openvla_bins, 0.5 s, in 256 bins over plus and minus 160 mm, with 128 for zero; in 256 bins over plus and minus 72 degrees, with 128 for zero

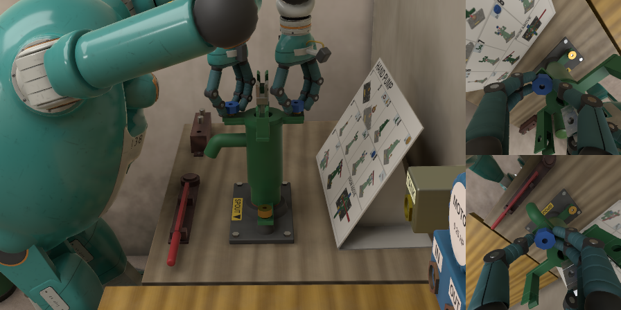R -6 -99 1357, 5 90 44, 69 -35 63, 27, tips 0 -22 146, 12 23 147, -12 22 147. L 125 -101 1349, 5 89 44, -79 31 -54, 24, tips 0 20 145, 12 -20 146, -12 -22 147. Base. Camera 757, -4 -90 -44

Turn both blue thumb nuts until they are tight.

129 128 127 125 63 96 69 128 125 128 128 130 128 128 130 128 128 128 128 127 100 114 68 128 135 129 128 122 129 128 121 129 128 128 128
